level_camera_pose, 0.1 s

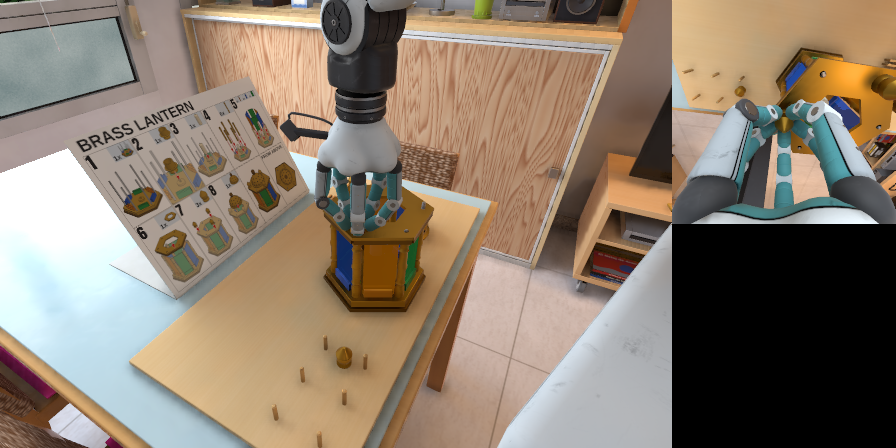R 27 305 442, 0 100 0, 97 0 24, 18, tips 0 -17 146, 16 -5 147, 10 14 146, -10 14 146, -16 -5 146. Camera 488, -1 58 82, 100 1 0
R507576361500600500597500524018t500500500i500500500m500500500r500500500l500500500

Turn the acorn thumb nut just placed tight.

R507576361500600500598500478019t500499500i501500500m500501500r499500500l499500500
